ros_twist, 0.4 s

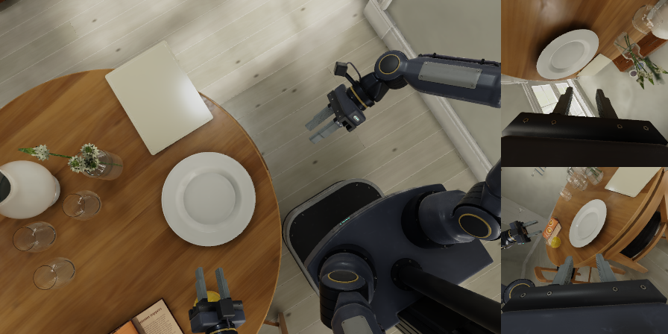R 437 48 931, -6 87 -49, 68 -32 -66, 42. L 279 435 949, 83 -20 -52, 52 63 58, 42. Camera 366 258 1774, 9 -4 -100, -52 -85 -1

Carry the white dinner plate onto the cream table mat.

right_twist: {linear: {x: -0.004, y: 0.110, z: -0.074}, angular: {x: 0.17, y: 0.55, z: -0.30}}
right_gripper: {position: 0.037}
left_twist: {linear: {x: -0.015, y: -0.038, z: -0.084}, angular: {x: 0.57, y: -0.32, z: -0.20}}
left_gripper: {position: 0.037}
